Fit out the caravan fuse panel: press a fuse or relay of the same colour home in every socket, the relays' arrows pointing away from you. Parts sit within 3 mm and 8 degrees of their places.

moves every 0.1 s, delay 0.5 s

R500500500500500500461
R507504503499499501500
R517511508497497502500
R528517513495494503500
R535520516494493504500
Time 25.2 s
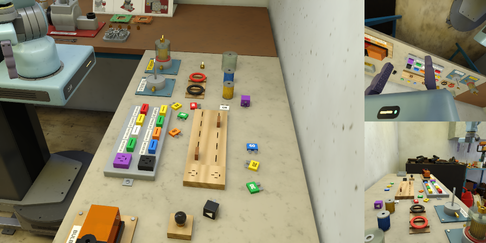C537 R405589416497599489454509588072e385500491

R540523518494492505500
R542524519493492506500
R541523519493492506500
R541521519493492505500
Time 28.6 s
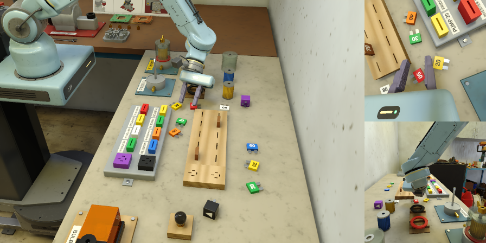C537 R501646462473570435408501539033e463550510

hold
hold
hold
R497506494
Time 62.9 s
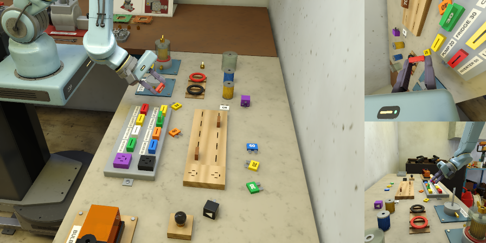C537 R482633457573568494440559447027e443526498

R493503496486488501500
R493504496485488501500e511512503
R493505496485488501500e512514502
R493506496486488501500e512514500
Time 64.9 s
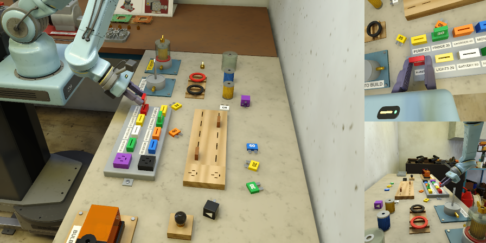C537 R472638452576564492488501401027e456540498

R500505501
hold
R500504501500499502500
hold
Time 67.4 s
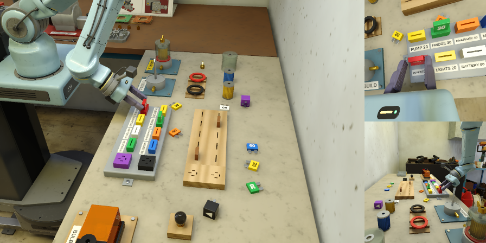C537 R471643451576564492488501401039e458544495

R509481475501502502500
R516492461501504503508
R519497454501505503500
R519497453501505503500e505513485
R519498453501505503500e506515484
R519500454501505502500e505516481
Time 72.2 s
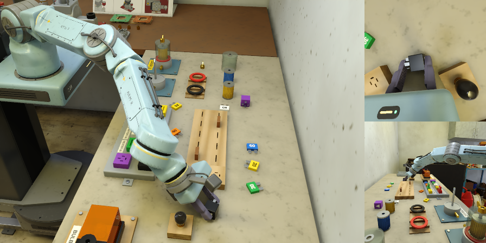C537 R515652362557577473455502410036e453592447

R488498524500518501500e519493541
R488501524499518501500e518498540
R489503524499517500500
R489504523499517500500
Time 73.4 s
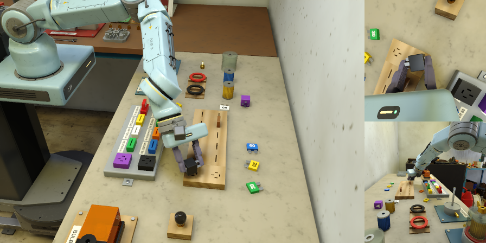C537 R502646388528578443409501458036e472578491

R500501500500501500511
R499501499
R498500499
hold
hold
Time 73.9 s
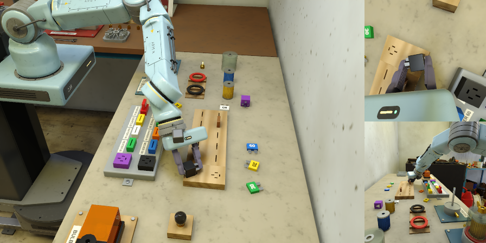C537 R502648389527578443409501458036e472579492

R500500500
hold
R499498500500499500500
R498489499501496501500
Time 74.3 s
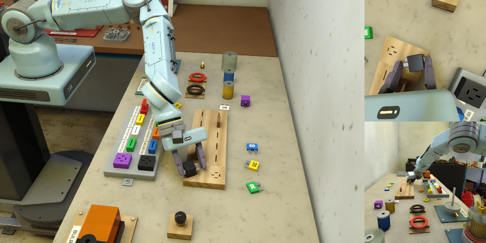C537 R501649389526578443409501459047e472579492

R497478498503493503500
R498472497504488504500
R499473497504485505491
R499477497504484505500
R499483498505483505500
R499487497504483504500e490488483
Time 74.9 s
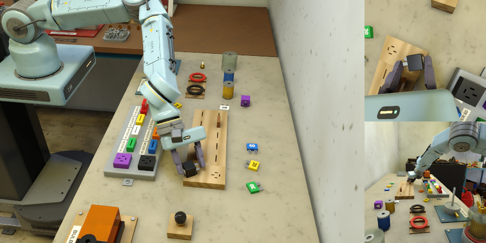C537 R501645388528579445410500455047e471575490

R499491497504483503500e491492483
R500495498504483503500
R500498498504483502500
R500499498503482501500
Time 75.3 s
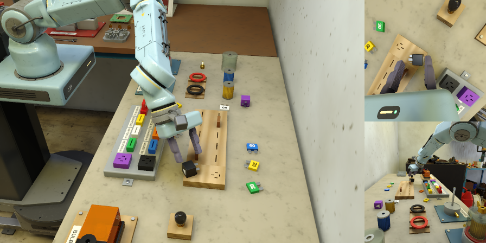C537 R500635387533584457423498437038e466566484

R500499498503482500500
R500500498503482500500
R500501498502482499500
R500501499502482498500
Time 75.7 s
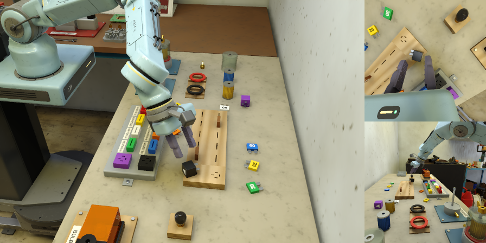C537 R500631386538588471442498419038e462563476

R500500499502483498500
R500501498501483498500
R500502499501483497500
R500504499501483496500
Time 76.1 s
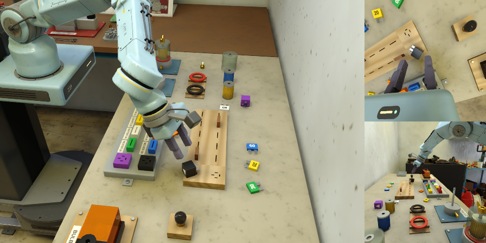C537 R500631385544589486466502406038e458562467

R501505499501483495500
R500506499501483495500
R500507500501483494500
R500508500500483493500
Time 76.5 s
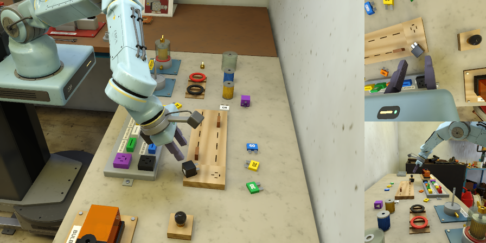C537 R500631385549587500492504400038e453563458

R500510500500484493500
R500509500500488494500
R501507500500491495500
R500504500500495497500
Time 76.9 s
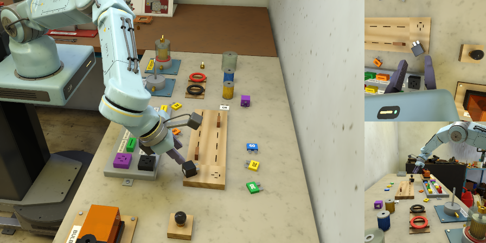C537 R500633384554583514518505402038e449566450

R500502500500498499500
hold
hold
hold
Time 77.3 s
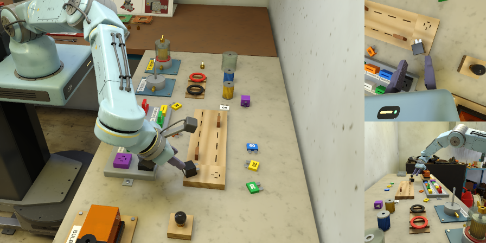C537 R500637385558578526539502408038e445572443

hold
R505508502
R510516505
R513520507
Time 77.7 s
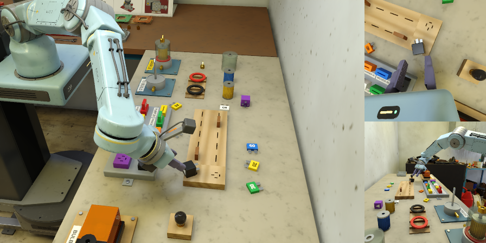C537 R501638385558577528542502409038e445572443

R512518506500501501500
R510515504
R507512503500500500500
R503506501
R501502501
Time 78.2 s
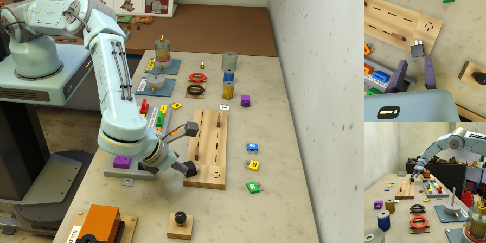C537 R503642386558577528542502409038e447576443

hold
R500500500500500500462
hold
hold
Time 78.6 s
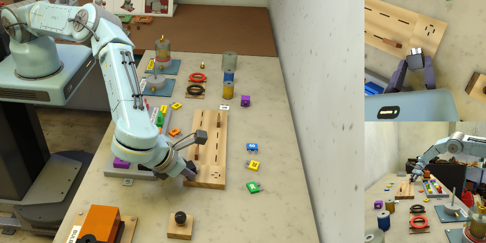C537 R507648388558577528541502409038e448580444

hold
hold
hold
hold
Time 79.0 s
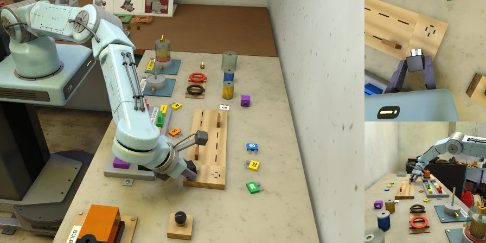C537 R507648388558577528541502409031e448580444

hold
R497490500503503502500
R495482501507506504500
R493480502510508506500
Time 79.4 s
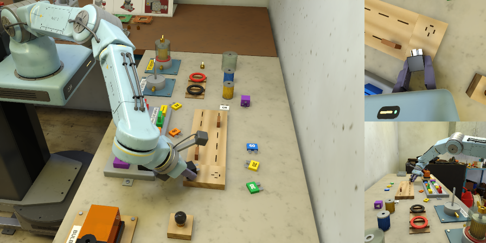C537 R507648388558577528541502409027e448580444

R492482502513510508500
R492484502513511509500
R492486502513511509500
R491488502513511509500
